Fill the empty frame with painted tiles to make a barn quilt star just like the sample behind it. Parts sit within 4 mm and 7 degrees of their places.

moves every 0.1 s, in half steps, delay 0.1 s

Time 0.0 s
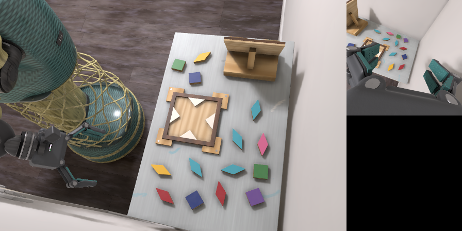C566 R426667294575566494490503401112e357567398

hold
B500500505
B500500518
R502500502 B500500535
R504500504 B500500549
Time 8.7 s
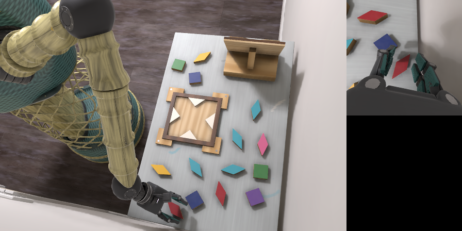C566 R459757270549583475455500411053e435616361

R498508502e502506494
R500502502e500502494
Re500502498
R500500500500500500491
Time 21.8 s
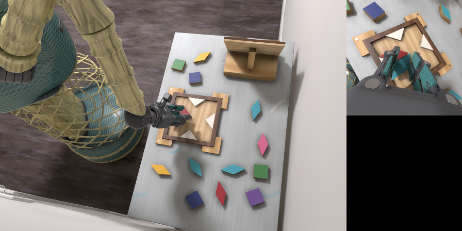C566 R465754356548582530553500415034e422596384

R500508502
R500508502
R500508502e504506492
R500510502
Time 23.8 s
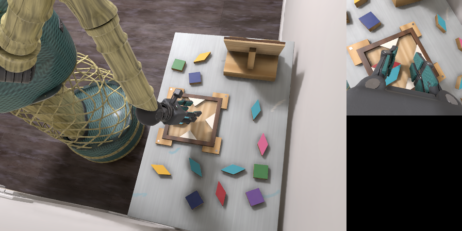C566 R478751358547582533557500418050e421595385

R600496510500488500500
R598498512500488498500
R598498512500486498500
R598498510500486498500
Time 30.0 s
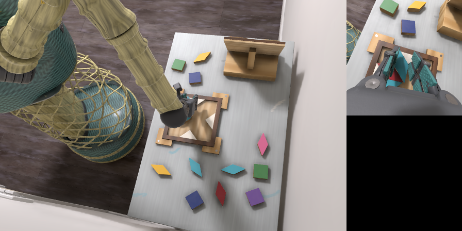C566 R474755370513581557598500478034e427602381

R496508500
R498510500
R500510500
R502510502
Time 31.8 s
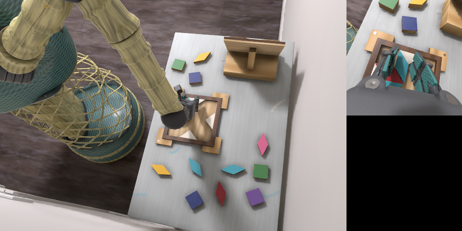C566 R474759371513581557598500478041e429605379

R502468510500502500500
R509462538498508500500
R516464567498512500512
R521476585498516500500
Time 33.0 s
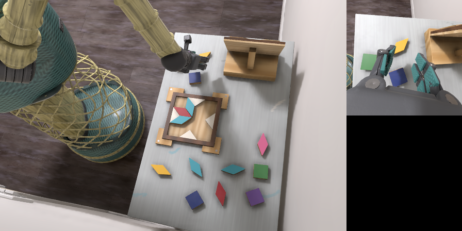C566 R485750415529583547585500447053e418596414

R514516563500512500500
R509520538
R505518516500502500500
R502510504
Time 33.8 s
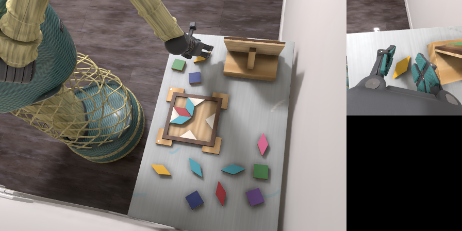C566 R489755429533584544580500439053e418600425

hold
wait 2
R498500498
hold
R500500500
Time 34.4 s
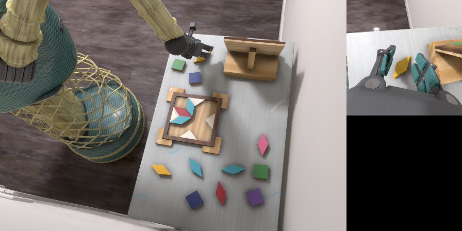C566 R488755429533584544580500439053e418600425

hold
hold
R500508498
R502520496500502498500
R502526496
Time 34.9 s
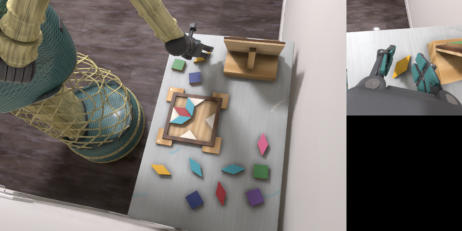C566 R489756429533584544580500439053e418600425

R500522500500500500475
R500514500
hold
R500502500
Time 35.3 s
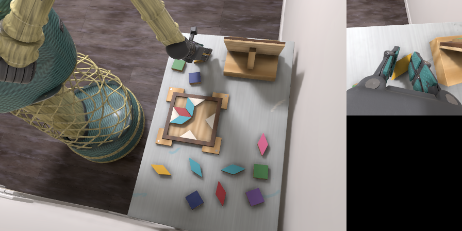C566 R489761428534583544579500439034e422604425

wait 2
R500486500500500500490
R498470496
R491454474500496500500
R486448449500492500500e478460453
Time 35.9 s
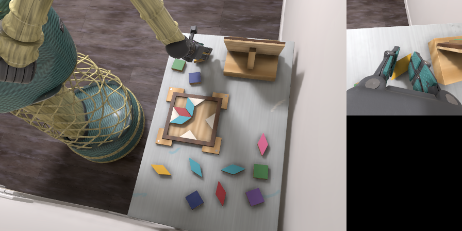C566 R489759428534583544579500439034e420602425

R481464425500488500500e490468438
R477484409500486500500
R478494403500486502500
R478498403500484502500
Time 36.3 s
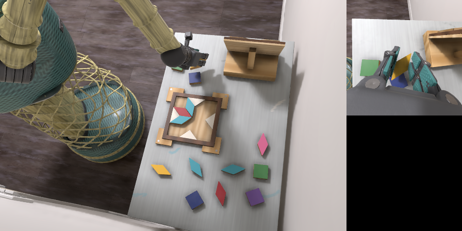C566 R485750415531583546583499445034e417595413

R475500405500484500500
R476500403500484500500
R476500403498482500500
R475500405498482500500
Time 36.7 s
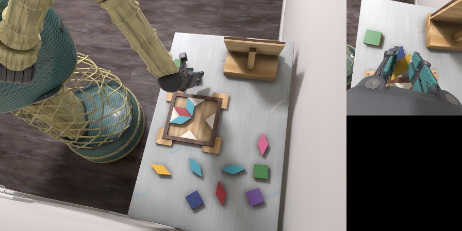C566 R479750391525583550590500456034e420595398

R475498405500484502500
R476500403500484502500
R476502403498484500500
R477504407498486500500
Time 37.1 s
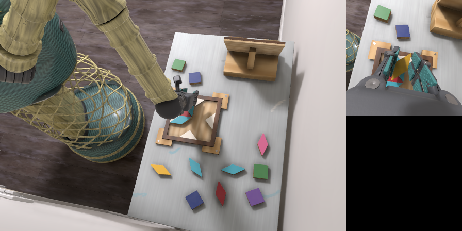C566 R474749370518583553595500468034e423597385

R479510421500490500500
R484514435500492500500
R489516460
R495514482
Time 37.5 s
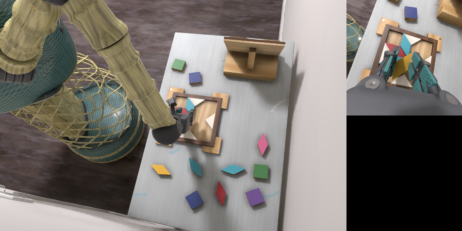C566 R469751352513583554597500476034e425601373

R498510496
hold
hold
hold
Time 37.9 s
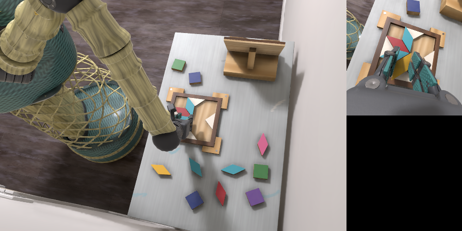C566 R469754349513583554597500477034e426602370

hold
R500500502500498500500
R500502502
R500506502500498500500
R500508502
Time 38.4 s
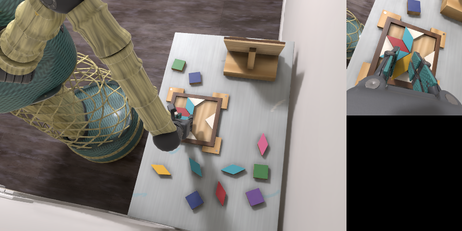C566 R469754350512583554598500478034e427603370

R498508502
R498508502
R498508502
R500508502
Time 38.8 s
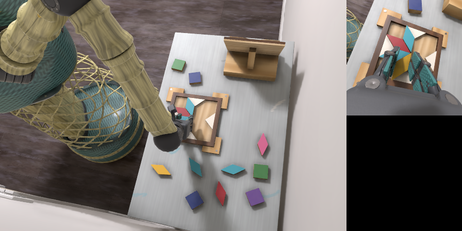C566 R469756350512583554598500478034e428604370

R500510502
R500510500
R500508500
hold
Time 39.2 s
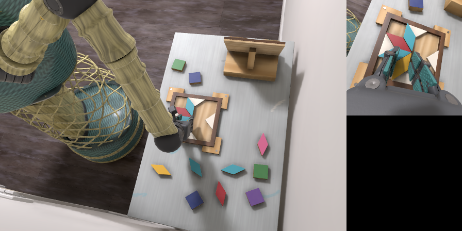C566 R469759350512583554598500478034e429605369

hold
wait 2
R500498502500500500510
R500498502500500500507
hold
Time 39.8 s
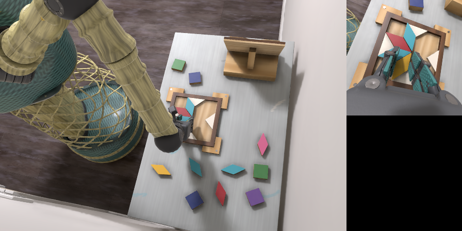C566 R469759350512583554598500478034e429606369

R500500500
R500498500
R500484500500506500500
R500468496500512500500
R503466486500522500500
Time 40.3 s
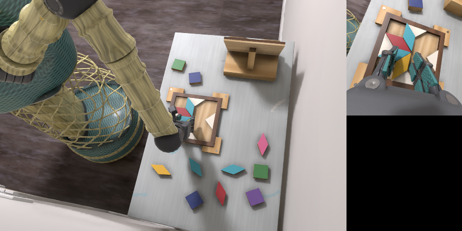C566 R469758350513583554597500476041e428605369

R505472476500532500512
R507482472500536500500
R507490470500538500500
R507492470500538500500
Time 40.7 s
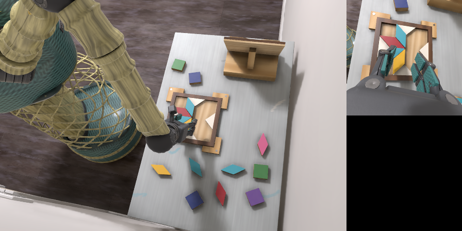C566 R470752345524583550590500456053e424600369

R509492472500536500500
R507496474500536500500
R507498472500536500500
R507498472500538500500
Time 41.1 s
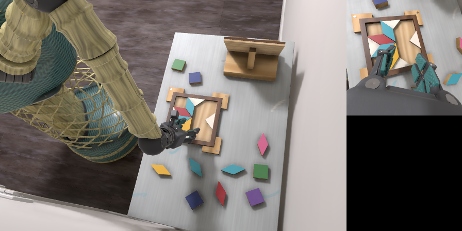C566 R472751339537583541574500433053e421597367

R505498474498538500500
R505498476498536498500
R507498476500536498500
R507498476500538500500
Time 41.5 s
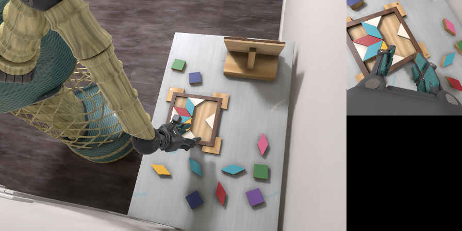C566 R473750333548583529552500414053e420596367

R505500476500538500500
R505498476500536500500
R505498474498536500500e501498514
R507500474498538500500
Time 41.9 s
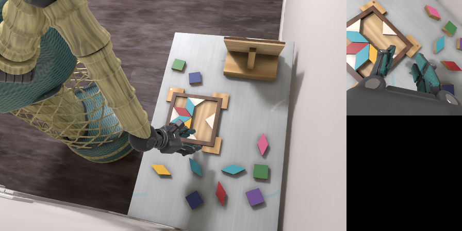C566 R475750327554583515526501403053e419595369

R507500474500538500500
R505500474500536500500
R505500474498536500500
R505500472498538500500
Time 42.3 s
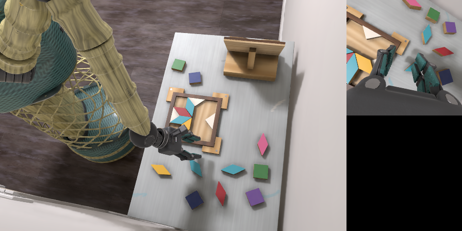C566 R476750321556583499497501400053e421596373

R507500472498536500500e513510528
R507502470500536498500e513512525
R505506468500538498500e517516527
R505508468498538500500
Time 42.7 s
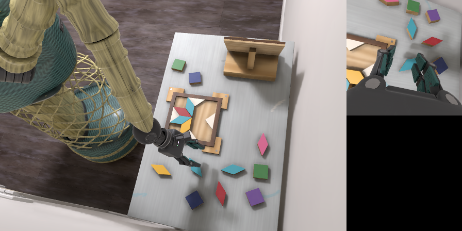C566 R478751314553583483469500405053e423598379

R507510470498536500500
R507516476500528500500
R503518482500520500500
R500512490
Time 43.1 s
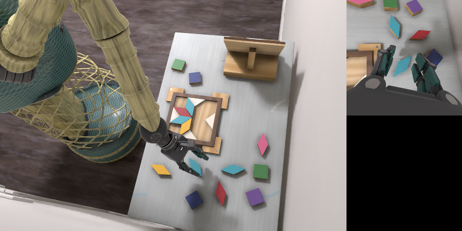C566 R479754308547583470446500416053e428603383

R500504500498502500500
hold
hold
hold
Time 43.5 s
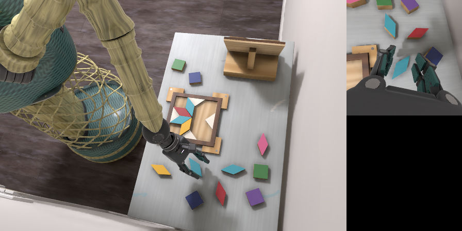C566 R479755307546583467442500418053e430605385

hold
R498510502500502500500
R494520502
R496522502500502500500
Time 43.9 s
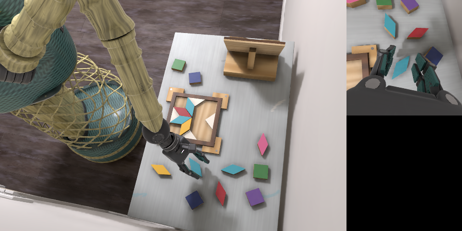C566 R479756307546583467442500419053e431606386

R500518500500502500475
R500510500
R498504502
hold
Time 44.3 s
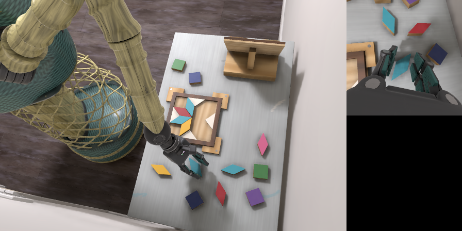C566 R478760307545583467441500419034e434610387

hold
hold
R500500500500500500490
hold
hold
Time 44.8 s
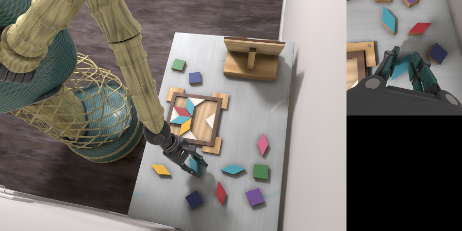C566 R478760307545583467441500419034e434610387

R500484500
R500468506500502500500
R499454528500510500500
R500448554500518500500
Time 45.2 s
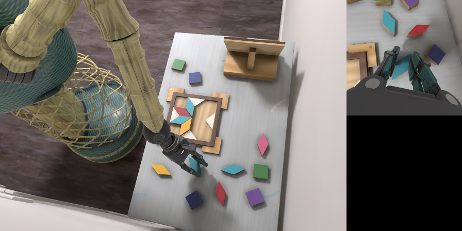C566 R478757307545583467440500420034e432607387

R501462578500524502500
R501482590500528502500
R501496594500528500500
R501504594500528500500
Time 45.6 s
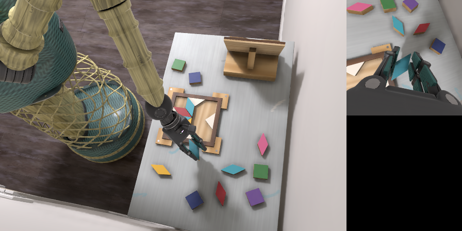C566 R479749322539583460428500431034e425601406

R499508584500524500500
R499512568500518502500
R500518544500510502500
R501518522500504500500
